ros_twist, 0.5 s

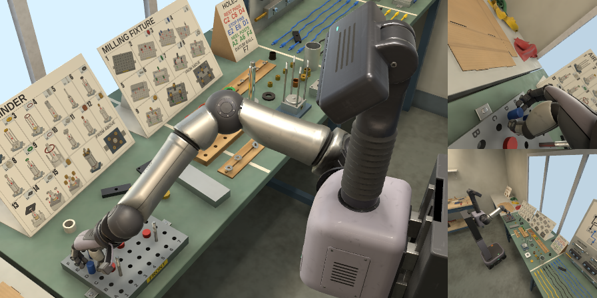R 575 89 888, 4 1 -100, 100 0 4, 25, tips 12 21 104, 20 58 105, 5 59 105, -8 34 55. Base. Camera 54 645 1819, 26 -72 -65, -94 -34 -1

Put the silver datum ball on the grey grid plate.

twist: {linear: {x: -0.010, y: -0.069, z: 0.091}, angular: {x: -0.02, y: 0.07, z: 0.00}}
gripper: {position: 0.025}
thumb: {thumb_x: 0.000, thumb_y: 0.000, thumb_z: 0.000}
index: {index_x: 0.000, index_y: 0.000, index_z: 0.000}
middle: {middle_x: 0.000, middle_y: 0.000, middle_z: 0.000}
ring: {ring_x: 0.000, ring_y: 0.000, ring_z: 0.000}
cmd_vel: {linear: {x: 0.000, y: 0.000}, angular: {z: 0.000}}
